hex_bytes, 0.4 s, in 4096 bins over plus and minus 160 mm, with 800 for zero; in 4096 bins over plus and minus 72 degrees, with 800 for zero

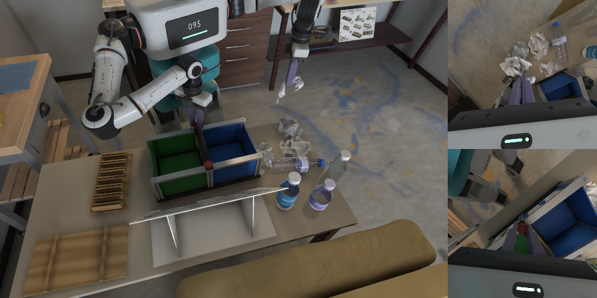R -100 696 666, 0 100 0, 85 0 -52, 25. L 253 578 785, -1 100 0, -9 0 -100, 2. Base. Camera 1616, 1 79 62, 100 -1 0

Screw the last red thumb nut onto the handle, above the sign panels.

8008017F680D7FE802B42800800800800800800FFF800800800
